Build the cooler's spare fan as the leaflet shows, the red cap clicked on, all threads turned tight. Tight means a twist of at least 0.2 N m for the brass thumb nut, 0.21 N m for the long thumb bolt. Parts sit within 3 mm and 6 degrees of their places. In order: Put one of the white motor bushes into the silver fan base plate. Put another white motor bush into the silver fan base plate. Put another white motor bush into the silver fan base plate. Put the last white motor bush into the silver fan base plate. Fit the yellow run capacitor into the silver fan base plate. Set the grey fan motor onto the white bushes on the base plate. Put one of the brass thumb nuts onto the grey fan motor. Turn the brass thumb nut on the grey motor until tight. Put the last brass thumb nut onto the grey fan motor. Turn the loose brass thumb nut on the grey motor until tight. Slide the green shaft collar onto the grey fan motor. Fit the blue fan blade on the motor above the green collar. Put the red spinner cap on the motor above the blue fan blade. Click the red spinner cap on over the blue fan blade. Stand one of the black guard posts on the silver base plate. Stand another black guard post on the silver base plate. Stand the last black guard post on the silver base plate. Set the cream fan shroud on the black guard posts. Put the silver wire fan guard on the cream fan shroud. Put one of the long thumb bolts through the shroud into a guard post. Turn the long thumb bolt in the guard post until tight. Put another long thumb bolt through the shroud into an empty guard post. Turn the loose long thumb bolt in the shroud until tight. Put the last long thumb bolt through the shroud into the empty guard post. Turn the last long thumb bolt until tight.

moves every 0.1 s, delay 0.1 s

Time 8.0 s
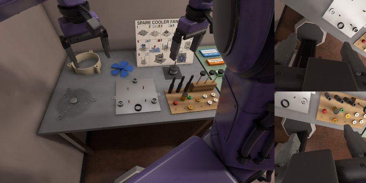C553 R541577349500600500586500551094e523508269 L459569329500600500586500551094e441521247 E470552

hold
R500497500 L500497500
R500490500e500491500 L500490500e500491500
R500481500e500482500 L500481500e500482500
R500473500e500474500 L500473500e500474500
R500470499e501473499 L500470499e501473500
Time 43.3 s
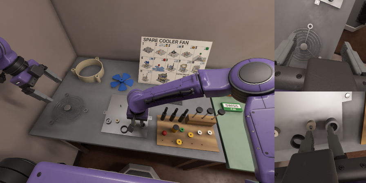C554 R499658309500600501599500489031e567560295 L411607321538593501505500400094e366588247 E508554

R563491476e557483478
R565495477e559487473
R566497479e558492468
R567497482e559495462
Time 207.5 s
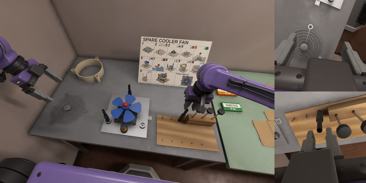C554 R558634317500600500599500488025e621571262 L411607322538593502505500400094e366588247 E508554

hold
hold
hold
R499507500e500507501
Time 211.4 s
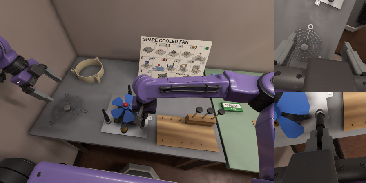C554 R504639308500600500599500489012e585568292 L411607322538593502505500400094e366587247 E508554

hold
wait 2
R501500500
R501501500
R501503500
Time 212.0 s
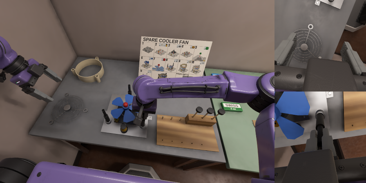C554 R504639308500600500599500489012e585568293 L411607322538593502505500400094e366587247 E508554

R501505500
R501506500
R500506500
R500506500
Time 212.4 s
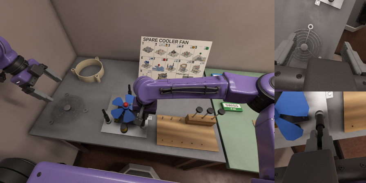C554 R504640308500600500599500489012e585569293 L411607322538593502505500400094e366588247 E508554

R500500500
hold
hold
hold
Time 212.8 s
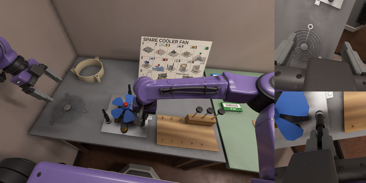C554 R504640308500600500599500489012e585569293 L411607322538593502505500400094e366588247 E508554

hold
hold
hold
R500500501
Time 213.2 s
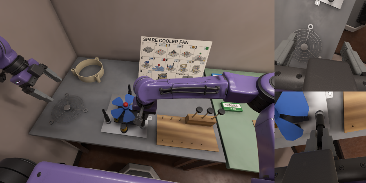C554 R504640308500600500599500489012e585569293 L411607322538593502505500400094e366587247 E508554

R499500501
hold
R499500499
R500500498
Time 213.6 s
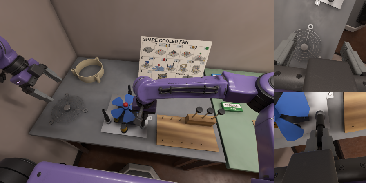C554 R504640309500600500599500489012e584569293 L411607322538593502505500400094e366587247 E508554

hold
R502500499
hold
R502500500
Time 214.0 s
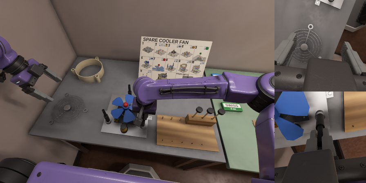C554 R504640308500600500599500489012e585569293 L411607322538593502505500400094e366587247 E508554

R502500501
hold
R501500501
R500501500
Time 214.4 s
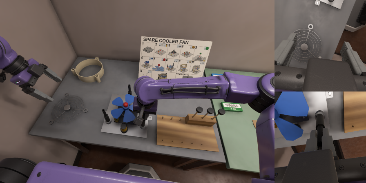C554 R504641308499600500599501489012e586569292 L411607322538593502505500400094e366587247 E508554

R499502500
R499504500
R500504500
R500505500
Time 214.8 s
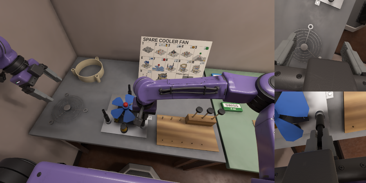C554 R504641308500600500599500489012e585569293 L411607322538593502505500400094e366587247 E508554

R501505500
R500505500500501500500
R500504500
hold
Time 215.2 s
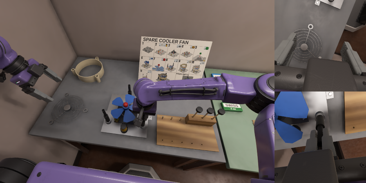C554 R504643308500600500599500488012e585570293 L411607322538593502505500400094e366588247 E508554

hold
R501501500500500500513 L492507506500492501460
R501499500500499500500 L484514512500484502460
R501490500501494500500e502499499 L477520518499474504460
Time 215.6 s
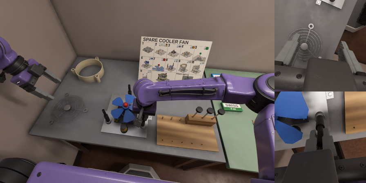C554 R504644309500600500599500488025e584570293 L409608323537593503509500400065e366588247 E508554

R502480500503488500540e506493497 L475520519499468504468
R504474501506479500540e511492495 L474520519498464505500
R507474501508472500539e515493493 L476519517498464505500
R508476501508467501500e517499492 L477518516498464505500
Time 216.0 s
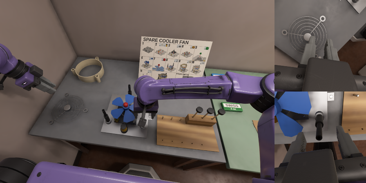C554 R505637309499600504600500505079e586568292 L401615329529595514547499412022e366591245 E508554

R507478501508466502500e519503491 L478517516498464505500
R507480501508466503500e523507489 L477517516497463504500
R506481501508466504500e523509488 L476518515496464503500
R507482501507466504500e523512487 L475520516496464503500
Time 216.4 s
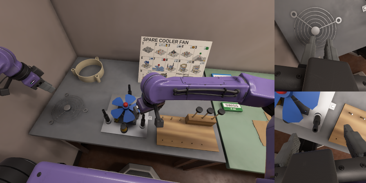C554 R508629309493599513589500546094e593569289 L392622335516597521581499441022e366591244 E508554

R506482500507466505500e522514486 L474520516496465503500
R507482500506466506500e523513484 L476520516496470502500
R507482499506466507500e523514483 L478517513497477501500
R508480499505466507500e522513482 L486510509499486501500
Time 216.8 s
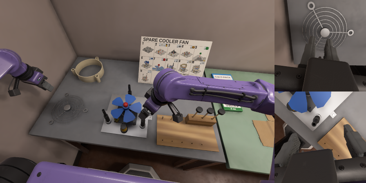C554 R510622309480597515562500578094e602573284 L383629341505598519598499478022e366586247 E508554

R508478497504467507500e520514483
R509477497503470507500 L499500501
R509479497502474506500
R507485499501483504500
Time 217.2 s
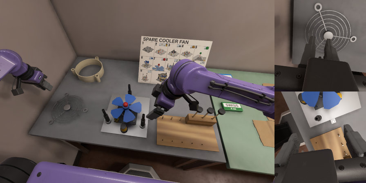C554 R513614308466594509527500596094e609577278 L380630342503598519599500487022e365584249 E508554

hold
hold
R499500500500500500500
hold
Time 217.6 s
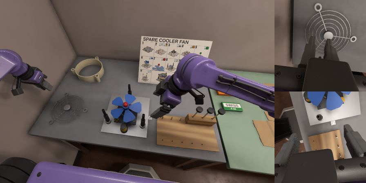C554 R514611308463593506516500599094e611578275 L380630342503598519599500487022e366584249 E508554

B500500499
B500500490
B500500472
R502500500 L501500500 B500500452
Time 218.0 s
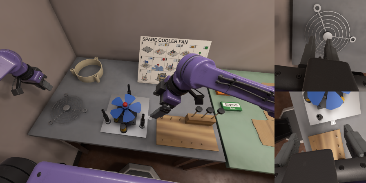C554 R514611308463593506516500599094e611578277 L380631342503598520599500486022e366584248 E508554

L503499501 B500500439
B500500435
L502499501 B500500439
B500500450
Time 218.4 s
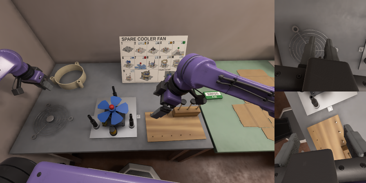C554 R514611308463593506516500599094e610577278 L381630342502598519599500486022e364583246 E508554

B500500467
L498501499
R498500500 L498501498
hold
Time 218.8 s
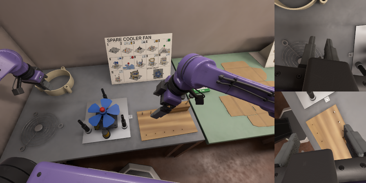C554 R514611308463593506516500599094e611578275 L380630343502598519599500487022e365583250 E508554

L499500499
hold
hold
hold
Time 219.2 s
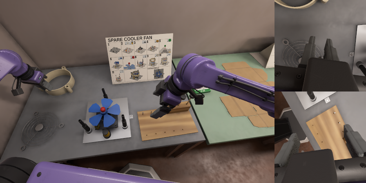C554 R514611308463593506516500599094e611578276 L380631342503598519599500486022e366584249 E508554

hold
L491506506499492500500
L482512511498483500500
L474518516496472500500
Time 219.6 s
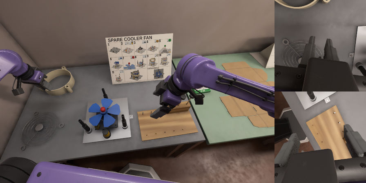C554 R514611308463593506516500599094e611578276 L379632343502598519600500491022e366583250 E508554

L473519517495466500500
L474518516495463499500
L475517515495462499500
L477516514496462498500
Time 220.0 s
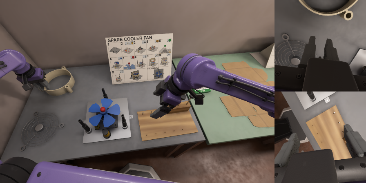C554 R514611308463593506516500599094e611577275 L369638349496599512595500532022e367573258 E508554

L478516514496462498500
L478516515497462497500
L478517515497463497500
L477519516497463496500
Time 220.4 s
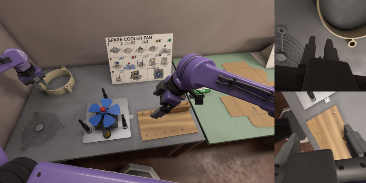C554 R514611308463593506516500599094e611577276 L361644354496600504570500572022e372565270 E508554

L477522516497465496500
L481523514499472497500
L487521510500482498500
L493513504500491499500
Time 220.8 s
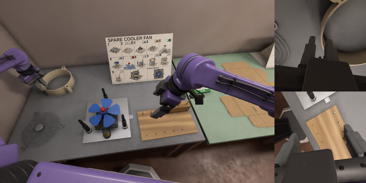C554 R514611308463593506516500599094e611577275 L354652359500600500536500593022e381567284 E508554

L497505501
L500500500
hold
hold
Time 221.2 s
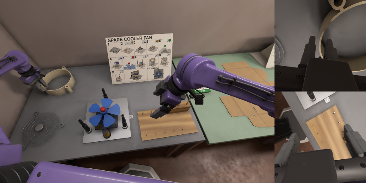C554 R514611308463593506516500599094e611578276 L353655360500600500531500595022e383570288 E508554

L500511500
L500521500
L501527500500500501500
L501523500
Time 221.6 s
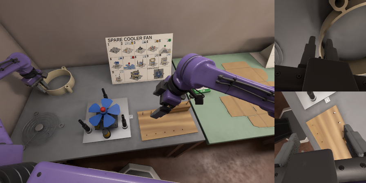C554 R514611308463593506516500599094e611578276 L353659360500600500531500595022e383572289 E508554

L501515500
hold
hold
L500499500501500500478
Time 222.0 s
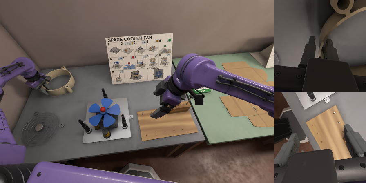C554 R514611308463593506516500599094e611578276 L353664360499600500531500595022e385575290 E508554

hold
hold
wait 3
L500488500500503500500
L500475500500506500500e492488492
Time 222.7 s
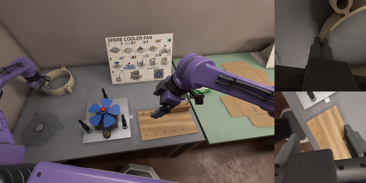C554 R514611308463593506516500599094e611578276 L353664360500600500531500595005e385575290 E508554

L501457500500512500500e488480486
L502445499500517500500
L508438497500523500500
L516438495500527500500
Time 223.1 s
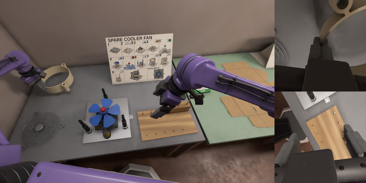C554 R514612308463593506516500599094e611578275 L353652360499600500543501590005e382569286 E508554

L528445490500530500500
L538453486500533500500e482486468
L549465482500535500500e482495469
L555474480499536500500e485502473
